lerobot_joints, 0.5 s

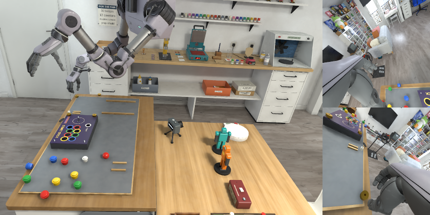R joints -11 30 86 58 -47 -48, 380 -404 947, 0 0 -100, 85 53 1, 34, tips 15 22 124, 23 72 125, 5 71 125, -11 41 66, -27 38 59. L joints 40 -3 105 -3 -108 -1, 589 256 1362, 0 0 -100, -100 0 0, 96, tips 15 12 123, 26 -105 124, 5 -106 125, -16 -106 122, -40 -102 103. Torso joints 747. Base. Camera 666 1264 1723, -47 -74 -48, -86 50 7
{"right_j1.pos": -10.6, "right_j2.pos": 29.6, "right_j3.pos": 86.1, "right_j4.pos": 57.7, "right_j5.pos": -47.3, "right_j6.pos": -47.8, "right_grip.pos": 36, "right_thumb_x.pos": 15.1, "right_thumb_y.pos": 22.2, "right_thumb_z.pos": 123.9, "right_index_x.pos": 22.7, "right_index_y.pos": 71.8, "right_index_z.pos": 125.1, "right_middle_x.pos": 5.0, "right_middle_y.pos": 71.5, "right_middle_z.pos": 124.8, "right_ring_x.pos": -11.3, "right_ring_y.pos": 40.5, "right_ring_z.pos": 65.8, "right_little_x.pos": -27.0, "right_little_y.pos": 37.5, "right_little_z.pos": 59.2, "left_j1.pos": 39.6, "left_j2.pos": -2.9, "left_j3.pos": 105.1, "left_j4.pos": -3.1, "left_j5.pos": -107.6, "left_j6.pos": -0.8, "left_grip.pos": 100, "left_thumb_x.pos": 15.0, "left_thumb_y.pos": 12.0, "left_thumb_z.pos": 123.1, "left_index_x.pos": 25.9, "left_index_y.pos": -105.4, "left_index_z.pos": 124.4, "left_middle_x.pos": 5.0, "left_middle_y.pos": -106.2, "left_middle_z.pos": 125.3, "left_ring_x.pos": -16.1, "left_ring_y.pos": -106.3, "left_ring_z.pos": 121.7, "left_little_x.pos": -39.7, "left_little_y.pos": -102.0, "left_little_z.pos": 103.2, "t1.pos": 746.6, "forward.pos": 0.0, "left.pos": 0.0, "turn_left.pos": 0.0}

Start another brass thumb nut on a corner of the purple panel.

{"right_j1.pos": -10.3, "right_j2.pos": 28.2, "right_j3.pos": 84.6, "right_j4.pos": 57.2, "right_j5.pos": -46.7, "right_j6.pos": -49.1, "right_grip.pos": 36, "right_thumb_x.pos": 14.9, "right_thumb_y.pos": 22.0, "right_thumb_z.pos": 123.9, "right_index_x.pos": 22.9, "right_index_y.pos": 72.0, "right_index_z.pos": 125.1, "right_middle_x.pos": 5.0, "right_middle_y.pos": 72.2, "right_middle_z.pos": 124.9, "right_ring_x.pos": -11.4, "right_ring_y.pos": 40.5, "right_ring_z.pos": 65.9, "right_little_x.pos": -27.3, "right_little_y.pos": 37.7, "right_little_z.pos": 59.1, "left_j1.pos": 39.6, "left_j2.pos": -2.9, "left_j3.pos": 105.1, "left_j4.pos": -3.0, "left_j5.pos": -107.7, "left_j6.pos": -0.8, "left_grip.pos": 100, "left_thumb_x.pos": 15.0, "left_thumb_y.pos": 12.0, "left_thumb_z.pos": 123.1, "left_index_x.pos": 25.9, "left_index_y.pos": -105.4, "left_index_z.pos": 124.4, "left_middle_x.pos": 5.0, "left_middle_y.pos": -106.2, "left_middle_z.pos": 125.3, "left_ring_x.pos": -16.1, "left_ring_y.pos": -106.3, "left_ring_z.pos": 121.7, "left_little_x.pos": -39.7, "left_little_y.pos": -102.0, "left_little_z.pos": 103.2, "t1.pos": 746.6, "forward.pos": 0.0, "left.pos": 0.2, "turn_left.pos": 0.0}
